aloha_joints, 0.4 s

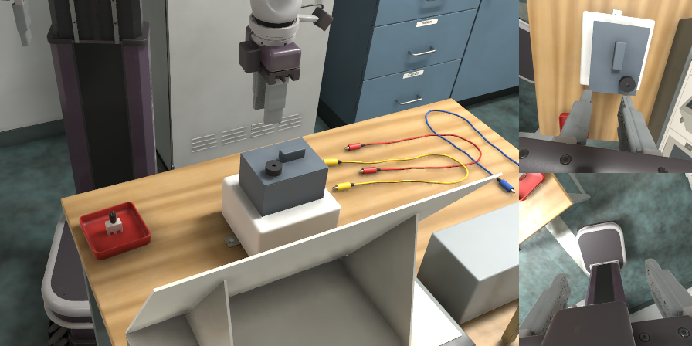R joints -19 11 27 116 0 27 19, 349 -86 291, -1 0 -100, 0 -100 0, 94. L joints 21 39 24 71 -1 46 -92, 509 360 261, 0 1 -100, 95 32 1, 33. Torso joints 906. Camera 1278 253 777, -76 10 -64, 8 99 7
[0.360, 0.677, 0.413, 1.239, -0.013, 0.804, -1.600, 0.35, -0.340, 0.187, 0.464, 2.020, 0.007, 0.479, 0.333, 1.00, 0.906]

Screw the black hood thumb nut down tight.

[0.361, 0.475, 0.508, 1.458, -0.007, 0.697, -0.852, 0.87, -0.340, 0.186, 0.464, 2.021, 0.007, 0.478, 0.334, 1.00, 0.906]
